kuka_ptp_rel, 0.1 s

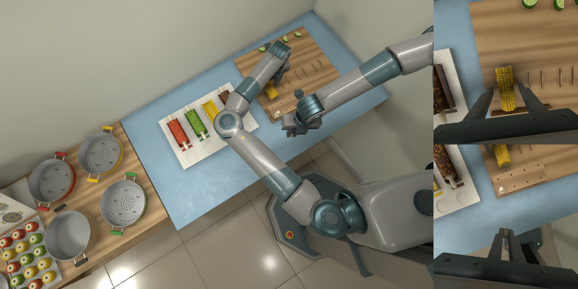R joints 127 -12 -110 101 -54 60 112, 400 183 141, -1 0 -100, -26 -96 1, 14. L joints 85 31 -83 87 -94 95 68, 673 172 50, 0 0 -100, 20 -98 0, 70. Torso joints 617. Base. Camera 187 499 1086, 26 -1 -96, -27 -96 -7

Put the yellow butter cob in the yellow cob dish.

R: GRIP(0.0)
